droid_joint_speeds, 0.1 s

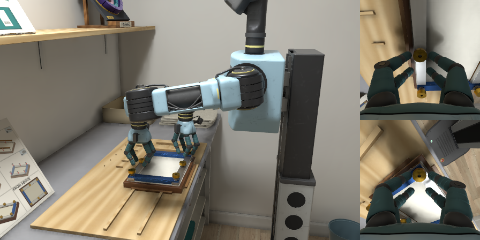R joints 43 41 -70 133 -125 102 118, 301 -104 891, 0 0 -100, -80 60 0, 30, tips 19 -23 131, 19 23 131, -19 20 130, -19 -20 130. L joints 82 17 -101 88 -98 77 -110, 452 14 886, 0 0 -100, -100 5 0, 31, tips 19 24 131, 19 -24 131, -19 -21 130, -19 22 131. Torso joints 734. Base. Camera 56 1143 1403, 20 -94 -29, -98 -21 0

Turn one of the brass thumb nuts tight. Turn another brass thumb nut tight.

[0.28, 0.06, -0.34, 0.09, 0.08, -0.17, -1.89, 0.73, 0.000, 0.000, 0.000, 0.000, 0.000, 0.000, 0.000, 0.000, 0.000, 0.000, 0.000, 0.000, -0.08, 0.01, 0.09, 0.12, -0.10, 0.07, 2.22, 0.72, 0.000, 0.000, 0.000, 0.000, 0.000, 0.000, 0.000, 0.000, 0.000, 0.000, 0.012, 0.000, 0.000, 0.000, 0.000, 0.00]
